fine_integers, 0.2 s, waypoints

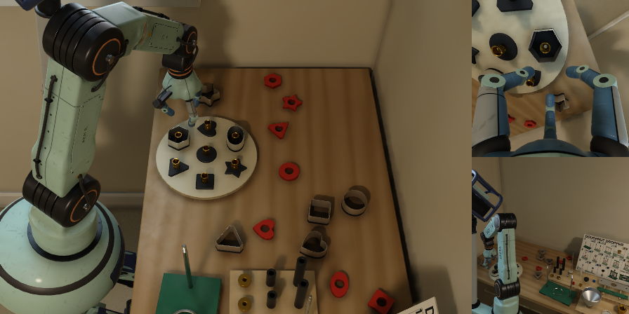R 195 313 880, 1 1 -100, -44 90 0, 58, tips 0 -37 146, 32 18 146, -32 18 146. Base. Camera 334 -651 1987, -1 60 -80, 100 1 0
19482,31283,87972,-7028,30535,64,5811,0,-3712,14586,3215,1799,14556,-3242,1826,14621,0,0,0

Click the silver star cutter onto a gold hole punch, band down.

21511,35929,88021,-5671,30811,66,6225,0,-3852,14619,3422,1980,14624,-3353,1992,14670,6,-70,0
